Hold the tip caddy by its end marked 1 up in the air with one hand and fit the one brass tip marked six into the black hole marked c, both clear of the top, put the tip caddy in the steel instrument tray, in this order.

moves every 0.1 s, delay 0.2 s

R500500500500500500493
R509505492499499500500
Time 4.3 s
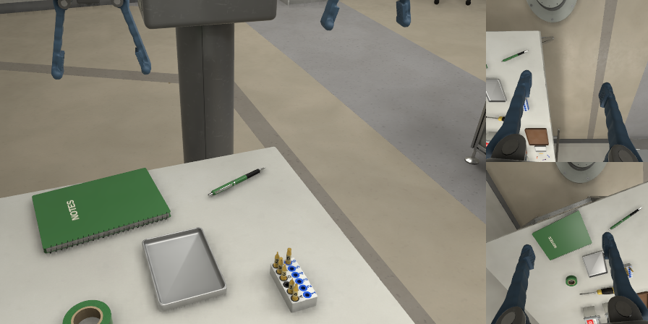C533 R443580437500600500598500517124e364531459 L554566459500600500598500518124e613517516

R523512479497499499485
R537519467494498499500
R546523459493497498478
R550524456492497498500
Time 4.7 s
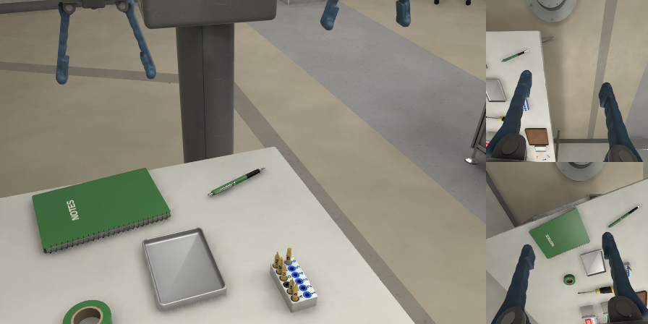C533 R448583432500600498598500518110e369532455 L554566459500600500598500518124e613517516

R551525455492497497493
R552526454491497497500
R552526455491496497493
R552526454491496497500
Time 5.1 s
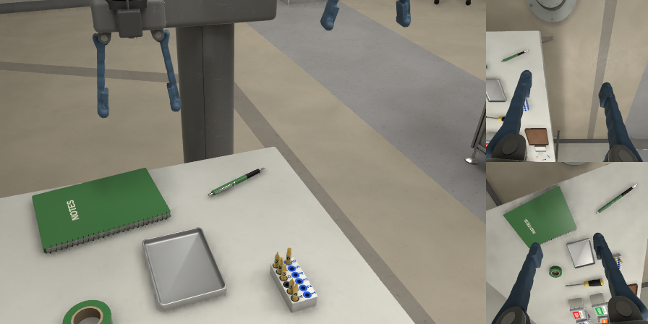C533 R464591418503599490598500521095e382535447 L554566459500600500598500518124e613517516

R552525454491497497493
R552526454491497498500e547519484
R551525454491497498492e548520487
R552526454491497498500
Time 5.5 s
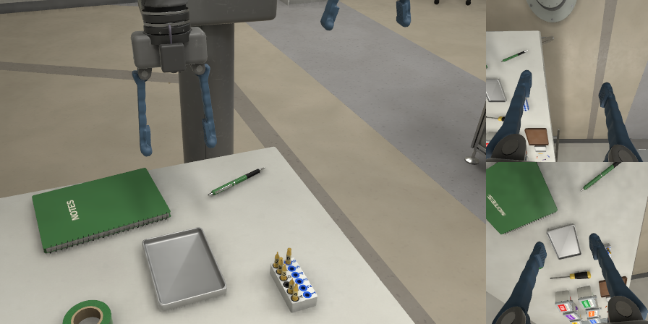C533 R480599404505598482597499525081e397539441 L554566459500600500598500518124e613517516

R552525454491496497493
R552525454491496497500
R551525454491496497500
R551526454490497497500
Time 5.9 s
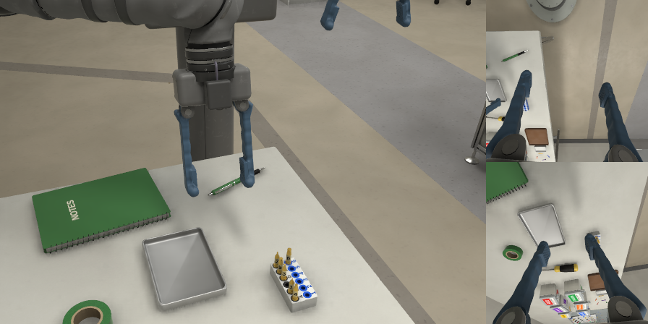C533 R497607390508596475596499529066e414545438 L554566459500600500598500518124e613517516

R551526455490497497500e558515503
R549524457491497498500
R544521461492497498500
R533515471493498498500
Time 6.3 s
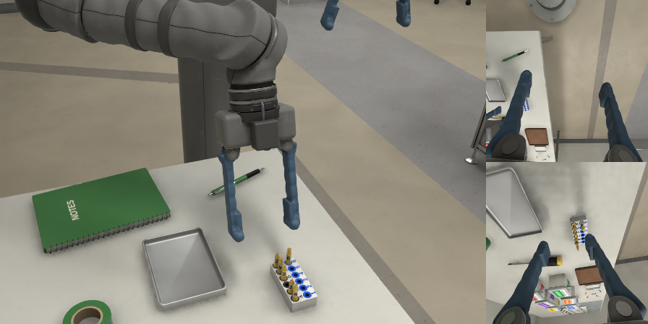C533 R513615376511594467595500532066e432550438 L554566459500600500598500518124e613517516

R519509482
hold
hold
hold
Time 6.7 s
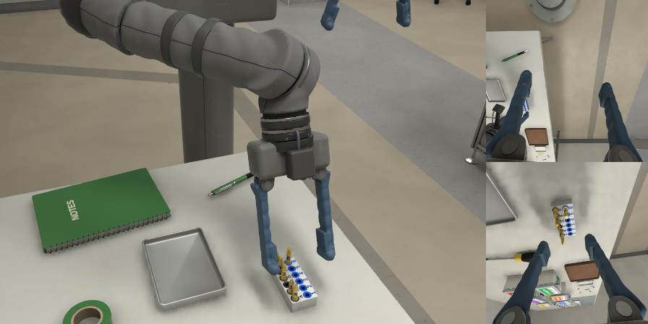C533 R521619369513592462594500533066e443553440 L554566459500600500598500518124e613517516

hold
R500502499500500500492
R501513497
R502526495
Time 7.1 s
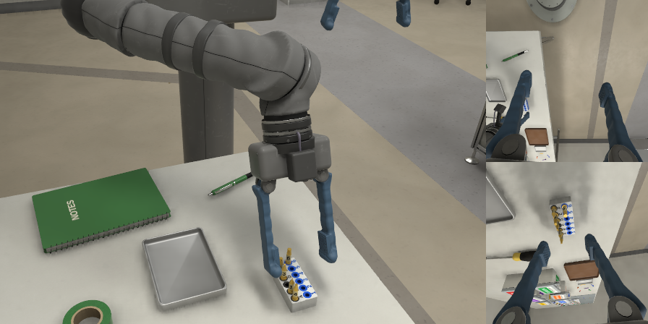C533 R521619369514591462594500534066e443553440 L554566459500600500598500518124e613517516

R502533494
R502532494
R502527495
R501521496
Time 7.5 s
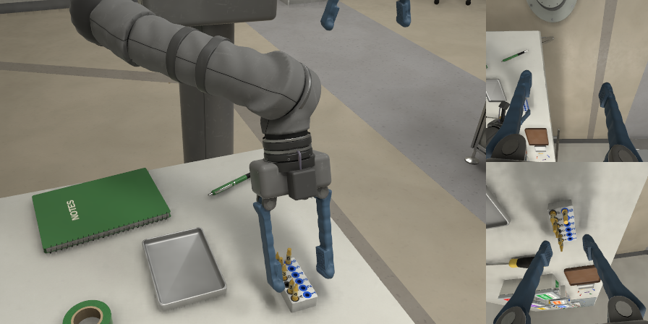C533 R521626367513592462594500534058e446556441 L554566459500600500598500518124e613517516

R501514498
hold
hold
R500501500500500500460
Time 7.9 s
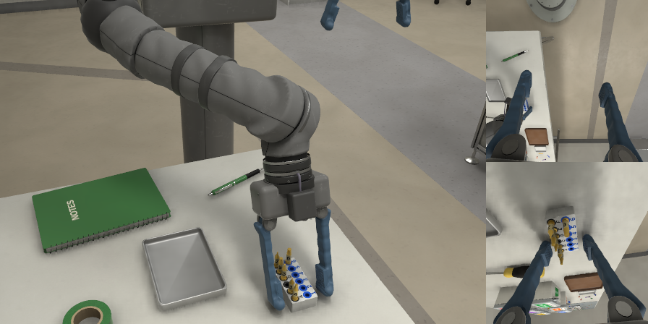C533 R522633366514591462594500534058e449561443 L554566459500600500598500518124e613517516

R500500500500500500460
R500500500500500500460
hold
R500500500500500500460
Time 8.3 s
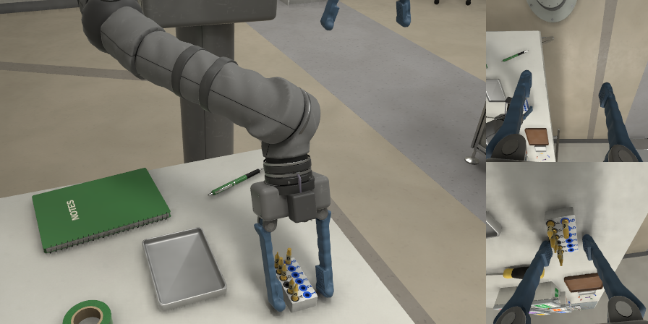C533 R522633366514591462594500534040e449561443 L554566459500600500598500518124e613517516

hold
R499498500
R499487502500503500500
R497475506500507500500
R496473513500514500500
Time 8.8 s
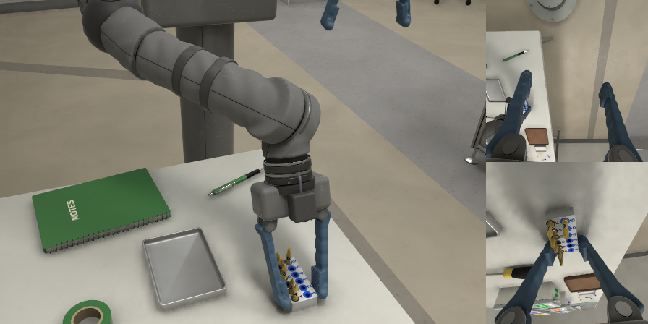C533 R522633366514591462594500533039e448560443 L554566459500600500598500518124e613517516

R493479519500519500500
R492489524500524500500
R491495525500526500500
R491498527501527500500e502496500
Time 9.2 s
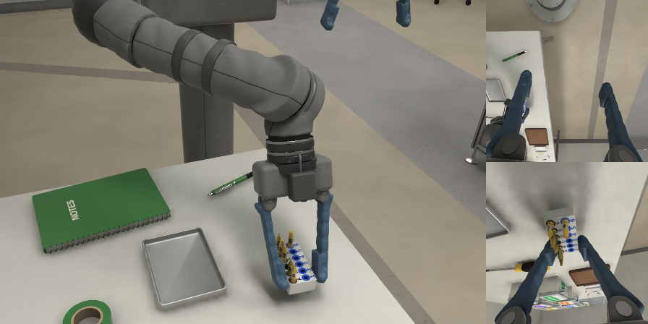C533 R521625370508591460598500519039e445555441 L554566459500600500598500518124e613517516

R491499527501527501500e505493501
R491499527501527501500e507489501
R491499527500526501500
R491500527500526500500
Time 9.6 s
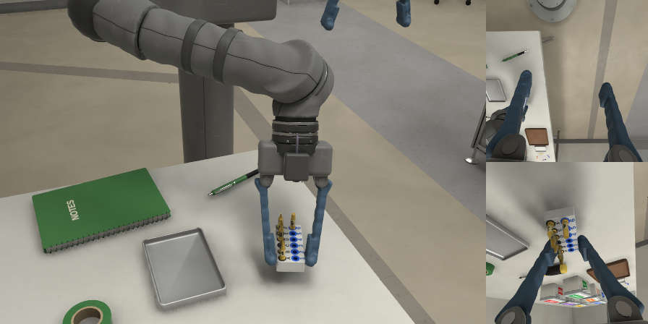C533 R518625377498591459600499494039e445554441 L554566459500600500598500518124e613517516

R490500526500527500500
R491499527501527500500e511489502
R491499527501527501500e512488503
R491499528501527501500e512489503
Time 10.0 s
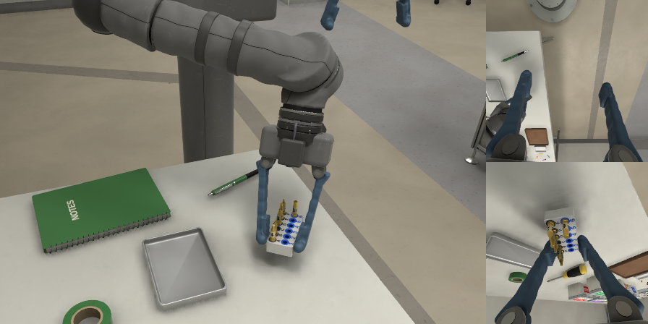C533 R515625387485591462593499462039e448550441 L554566459500600500598500518124e613517516

R491499528500527501500
R491500527500527500500
R492503527500526500500
R493510523501522500500
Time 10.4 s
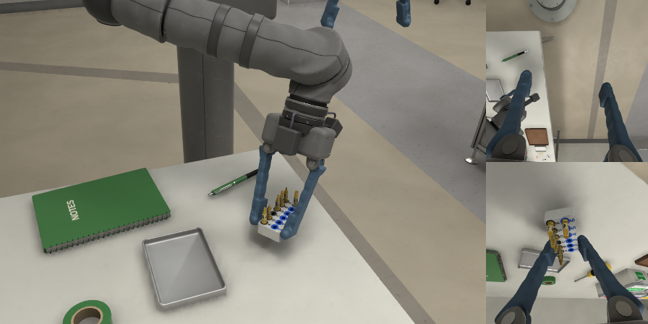C533 R512624395475591468578500437039e451548442 L554566459500600500598500518124e613517516

R494518518501518500500
R496522512
R498521507500506500515
R499514503
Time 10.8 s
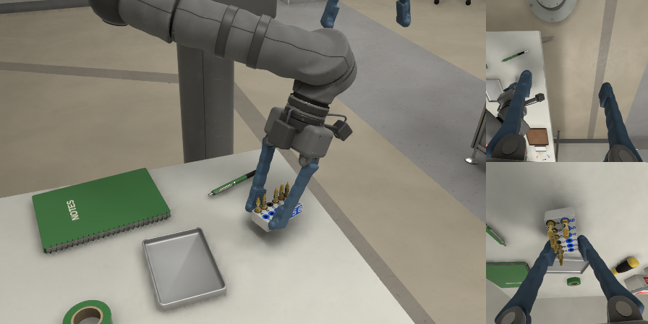C533 R509628402468591475561500421039e453550443 L554566459500600500598500518124e613517516

hold
R500503500
hold
hold
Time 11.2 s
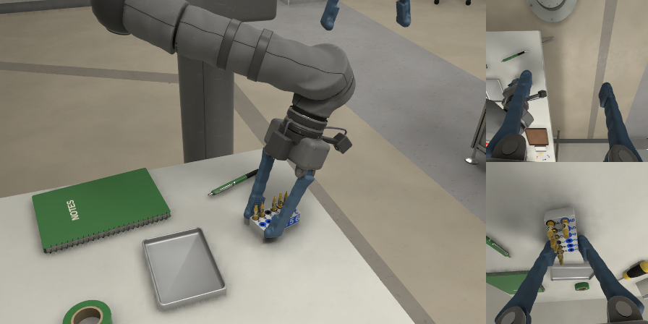C533 R509632404467591476558500419050e453552443 L554566459500600500598500518124e613517516

hold
hold
R500499500505500494500 L497505495505496504489
R500498499509500488500 L493510490511492508478
R499498498513500483500 L490514485516488512500
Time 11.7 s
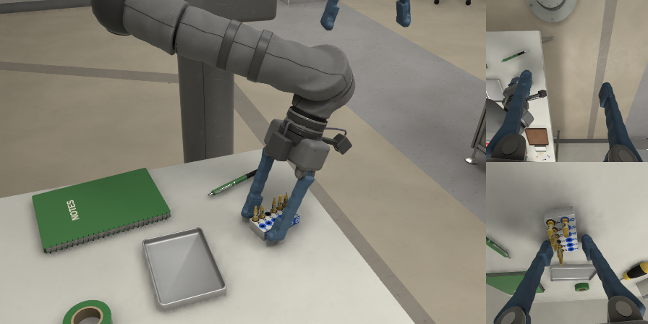C533 R509632404468592477558500419054e453553443 L553566459499600501598501518124e613517516

R498499499514500480500 L489516483517487513467
R499499499514500479500 L490516483517486514500
R499500499514500479500e460520495 L489516483517486514488
R499500499514500479500 L489516483518486514500
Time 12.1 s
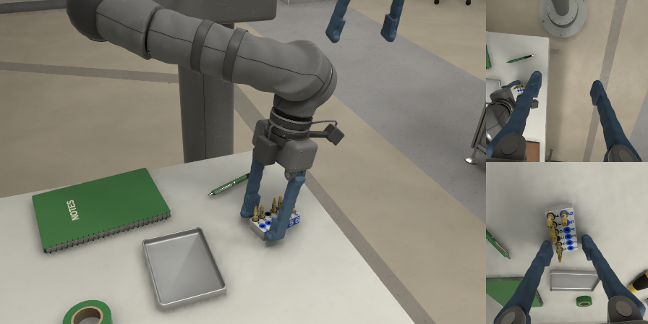C533 R509632403486599491558500419054e441555440 L550571454485597517594509532091e610522509

R499501499515500479500 L489516483518486514489
R498502499515500479500 L489516483518486514500
R499502498514500480500 L489515483516487513500
R499502499510500486500 L492511487512490509500
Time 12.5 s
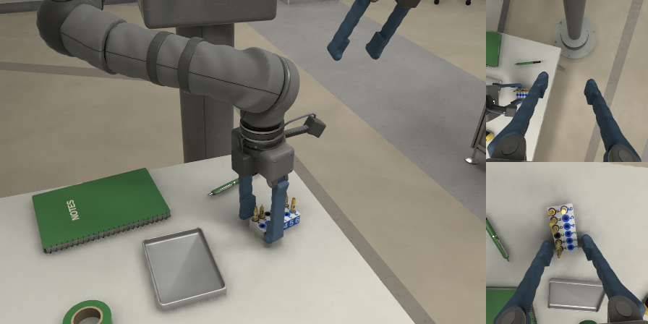C533 R509632403506600504558500419054e433560439 L547575449469590530587515546069e607527504

hold
R500500500502500496500
hold
hold
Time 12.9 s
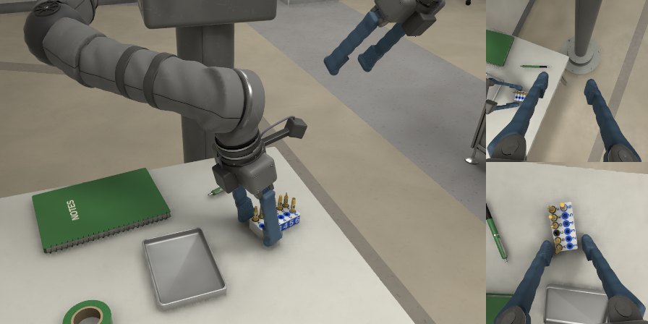C533 R509633403520597515558500419054e426565440 L545578445457582537580516557069e603533498

hold
R500501501 L497504495505496505489
R500502501500500500460 L494508490510492508500
R500502500500500500460 L494509490510492508500
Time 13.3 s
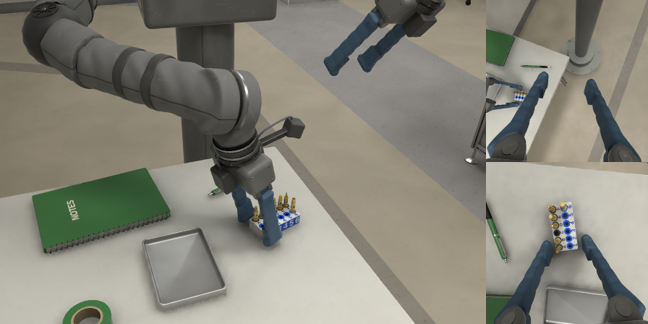C533 R508633403521597515558500419054e426566440 L545579445456581538580517558069e603534498

R500502500500500500460 L496506493
hold
hold
hold
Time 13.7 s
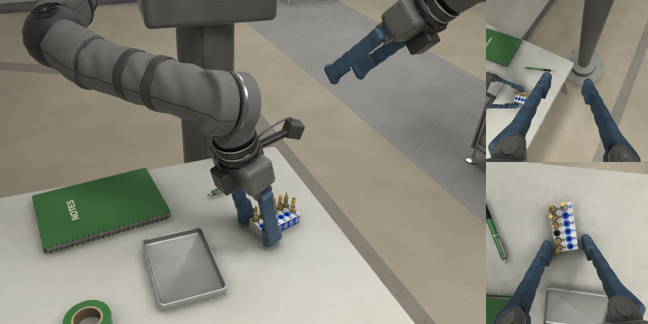C533 R508633403521597515558500419054e426566440 L543581443447574541574517565058e601537496

hold
R499500500500500500460
R500500500500500500490
R500500500500500500490
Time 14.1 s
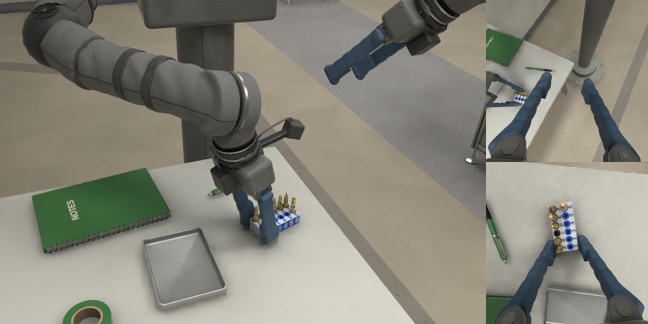C533 R508633403521597515558500419039e426566440 L543581442447574541574517565058e601538496

R500497500500500500490 L499501499501499501485
R500487501 L492508495505496504500
R499474503 L483516489511492508471
R496462512500502500500 L477522485515489512500
R494456523500503500500 L474525482517487513484
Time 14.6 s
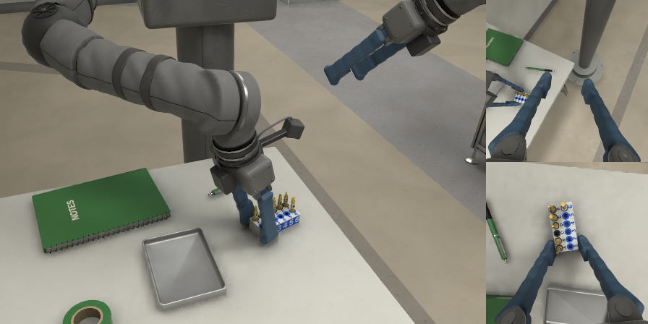C533 R508633403521597515558500419039e425566440 L543581442446573541573517566052e601538495

R490458536500505500500 L473526482518486514500
R488463545501505500500e466493501 L473526481518485514500
R487471545501505500500e469498502 L473526481518485514500
R488477540502505500500 L473526481518485514500
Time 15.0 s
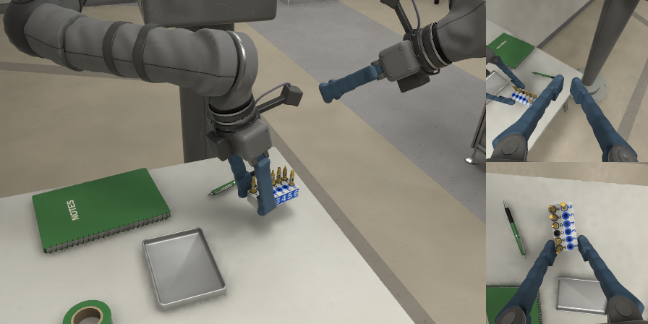C533 R506619410522597513555499417039e416560439 L534589436430555545560513579014e593551488

R492486527 L474526481517486514500
L476525482516487513500
L483518487512490510500
R499499502 L490511492
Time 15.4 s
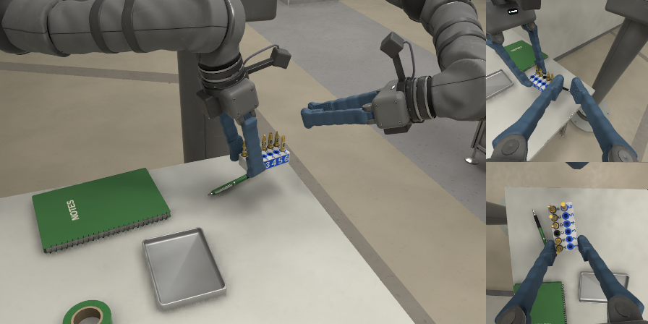C533 R503612422523597513551499414039e409560440 L526597430416535542546504589014e584563485

hold
hold
hold
L500500500
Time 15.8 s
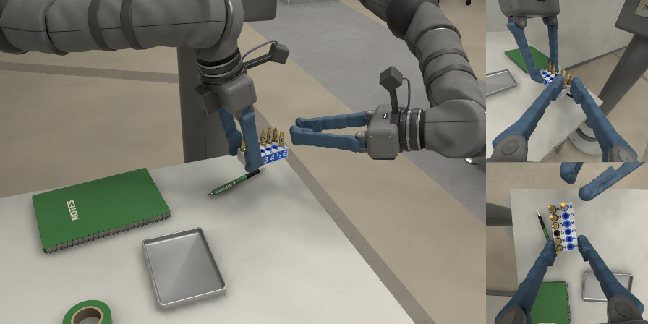C533 R503612423522597513551500414039e409560440 L523601428411526539540500592014e581567484

L498500501
L491504504
L483508507
L480509508
L483508507
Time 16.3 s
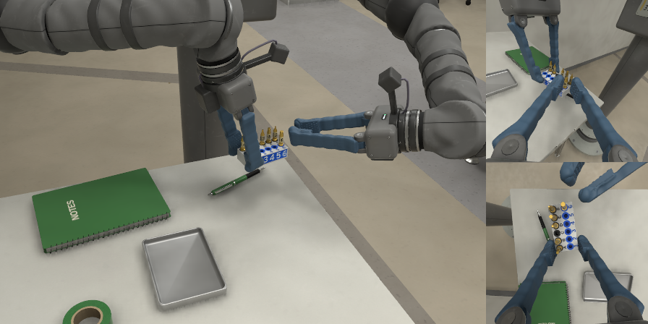C533 R503611423522597513551500414039e409560440 L521602428411526539540500592014e582569485

L489505505
hold
L498501501
L499500500499500499487
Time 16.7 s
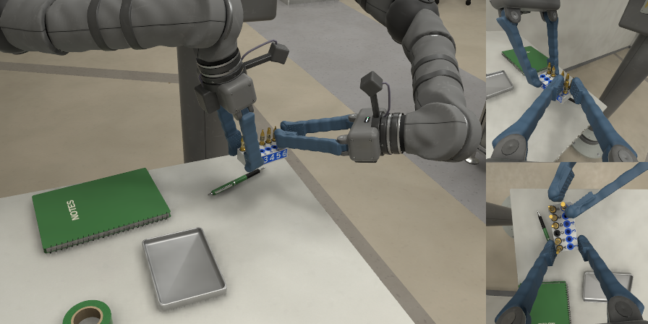C533 R503612423522596513551500414039e409560440 L516604430411526538540500592014e583571486

L500500500
hold
L500500500500500500500
hold
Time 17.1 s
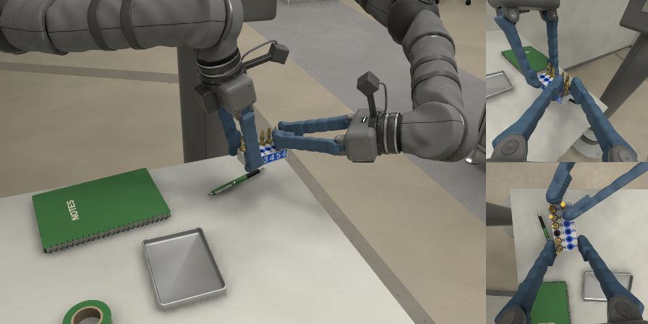C533 R503612423522597513551500414039e409560440 L516604430412527538540500592014e584571487

L500500500
L500499500
L500494500
L500488500
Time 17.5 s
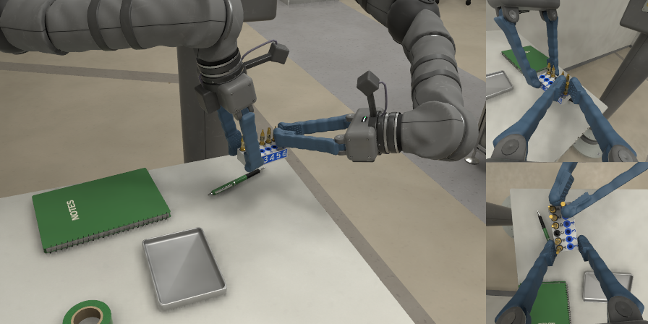C533 R503611423522597513551500414039e409560440 L516604430411526538540500592005e584571487

R500500500500502500500 L499477499500498500500
R500500501500505500500 L496471499500495500500
R499500503500511500500 L492472498500490500500
R498500505500516500500 L487479497500484500500
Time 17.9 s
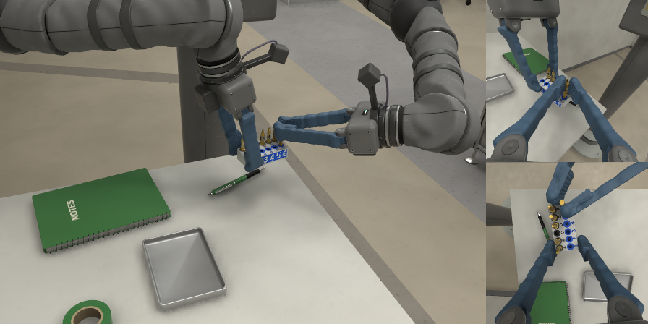C533 R503612423523597513549500413039e409560440 L515599430411527537538500592005e586569488

R498500506500520500500 L485488496500479500500
R499500506500521500500 L484493497500477501500
R499499506500522500500 L484497499500476501500
R499500506501522500500 L485501501500476501500
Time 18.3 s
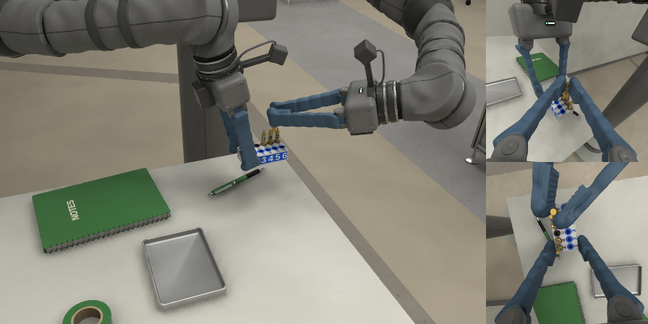C533 R502612424525597508532500405039e406562440 L511594429406528520521500598005e596573496

R499500506501519499500 L487508502500479501500
R499500504501515499500 L491515503500484501500
L495519502500490501500
R500500501500505500500 L498519501
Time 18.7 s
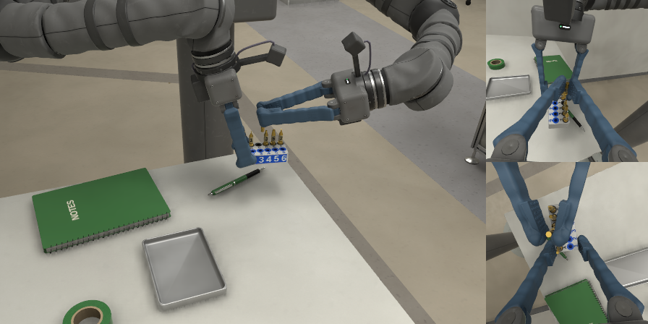C533 R502612426526596503511501401039e404564441 L507595429404527498498500600005e603580507

L499513500
L500507500
hold
hold
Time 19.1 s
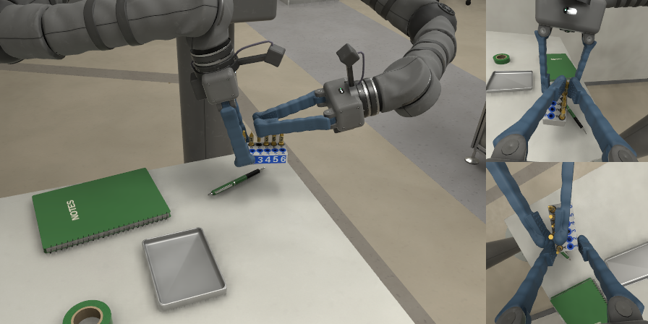C533 R502612426526596502506501400039e404565441 L506600430404526494494500600005e603583510

hold
L500501500
L500502499
L500503499
L500503500
L500504500
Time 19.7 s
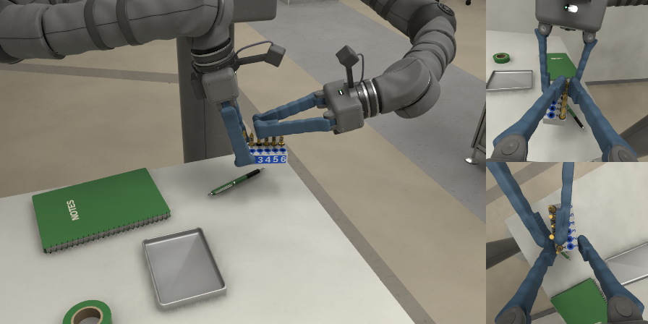C533 R502612426526596502506501400039e404565441 L506601430404527494494500600005e603583510

L500504500
L500503500
hold
hold
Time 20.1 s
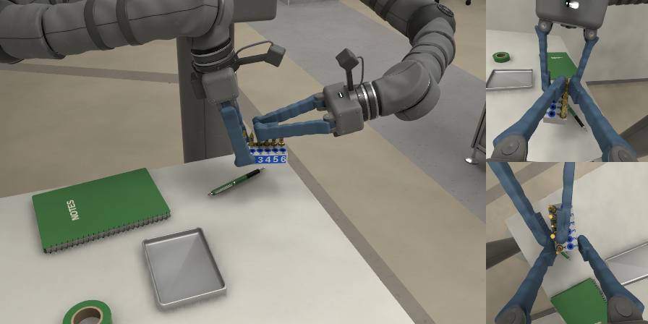C533 R502612426526596502506500400039e404565441 L506602429404527494494500600005e603583510

hold
L500503500
L500505500
L500506500
L500506500
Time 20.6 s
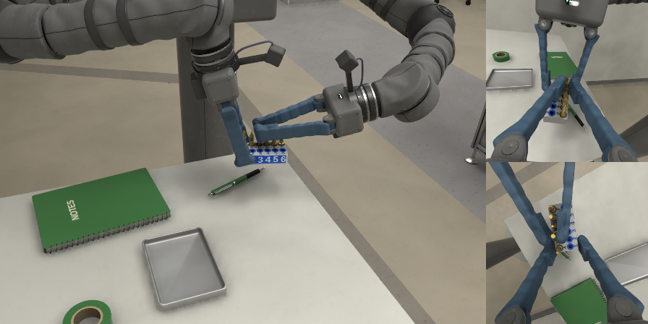C533 R502612426526596502506501400039e404565441 L506603430404527494494500600005e603584510

hold
L500503500500500500510
L500502500500500500509
hold
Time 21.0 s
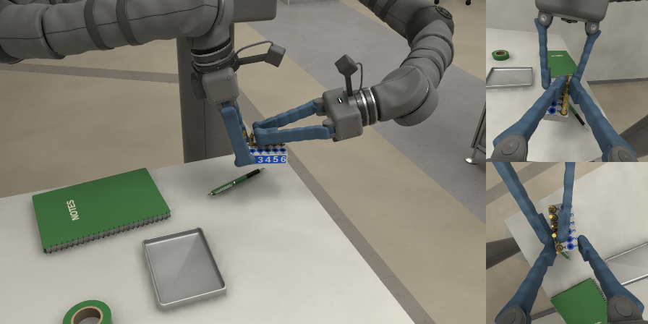C533 R502612426526596502506501400039e404565441 L506604430404527494494500600005e602584510

hold
hold
hold
hold
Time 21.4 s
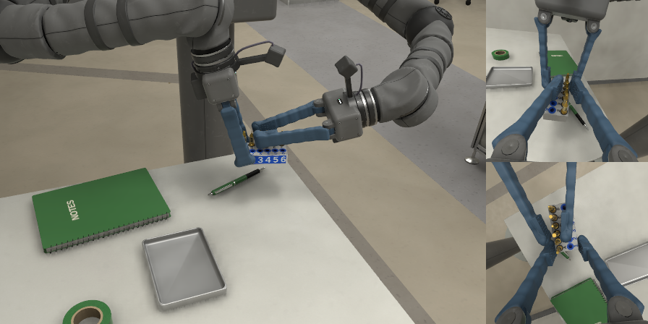C533 R502612426526596502506501400039e404565441 L506605430404527494494500600015e602585510

hold
L504494500
L508487500500500500535
L518478501
R499500499500501500500 L526472502
R494501492500508500500 L538471502
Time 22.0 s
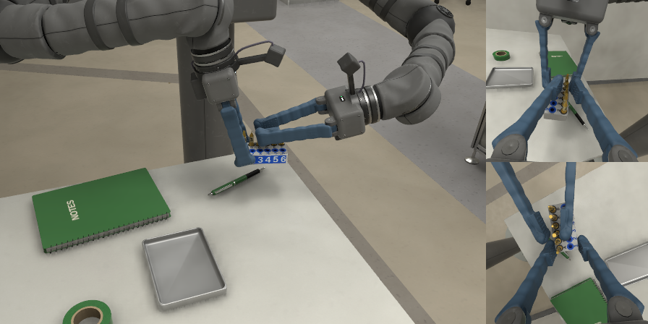C533 R502612426526596502506501400039e404565441 L508602430404527494494500600015e604583511

R489503484500516500500 L546473503
R485505477500522500500 L551476503
R483505474500525500500e489509505 L549478503
R482505473500526500500 L535485502
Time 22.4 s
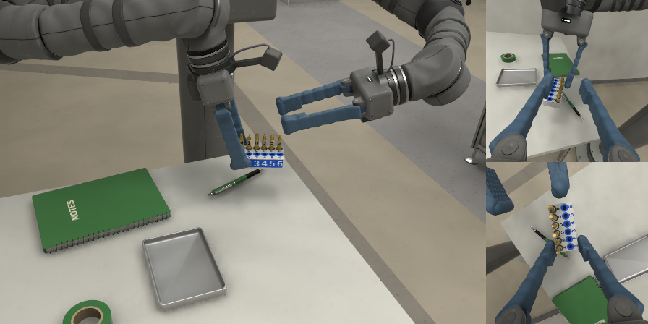C533 R499612423526596499494501400039e402565442 L521593430404527493493500600050e609577514

R482505474500526500500 L520491501
R481506474499526500500
R481506473499527500500
R482506473499527500500
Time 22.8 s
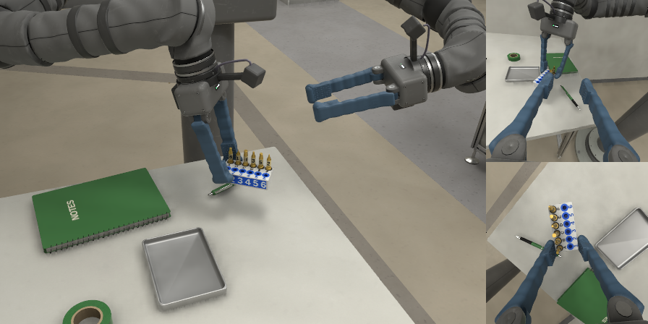C533 R494614415525596493469501405039e400567443 L530589431404527494493500600050e612575517

R482506473500527500500
R482506473500526500500
R481507473500526500500
R481508474500526500500e496499501
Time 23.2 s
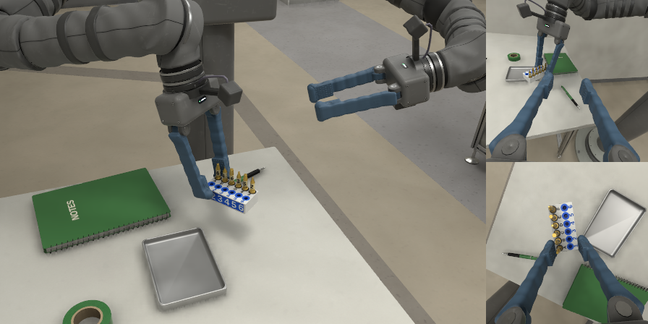C533 R488616406522596485440501420039e397569444 L530589431404527494494500600050e612574517

R481510473499527500500e497496500
R481513474499527500500e497492499
R481515473499526500500e498494499
R482519475500525500500e500496499
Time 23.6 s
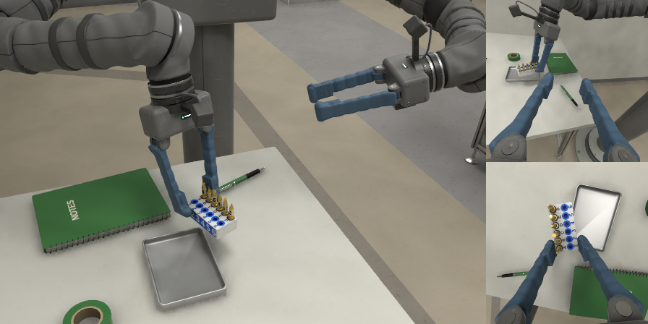C533 R482619397516596479420501440039e396569444 L530589431404527494494500600050e612574516

R483521477500524500500e502498499
R488516483499517500500e502498499
R493510490499510500500
hold
